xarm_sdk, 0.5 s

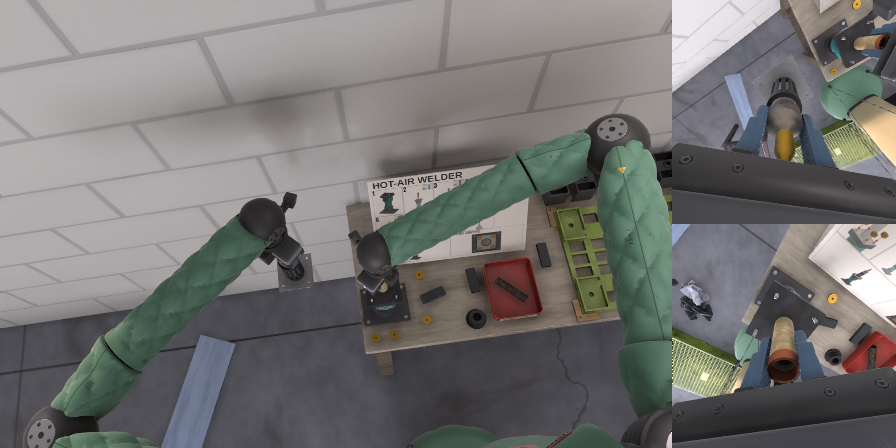R 603 38 251, 0 0 -100, 54 -84 0, 26. L 675 227 436, 0 -1 -100, -84 -54 0, 37. Camera 209 124 1621, 39 -2 -92, -32 -94 -11
right.set_servo_cartesian([602.7, 37.6, 251.3, -180.0, 0.3, 33.0])
right.set_gripper_position(204)
left.set_servo_cartesian([674.9, 227.4, 436.0, 179.8, -0.6, -57.0])
left.set_gripper_position(285)

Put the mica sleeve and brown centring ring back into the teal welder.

right.set_servo_cartesian([603.0, 37.3, 248.4, -180.1, 0.0, 33.0])
right.set_gripper_position(341)
left.set_servo_cartesian([674.8, 227.5, 437.1, 179.8, -0.7, -57.1])
left.set_gripper_position(224)
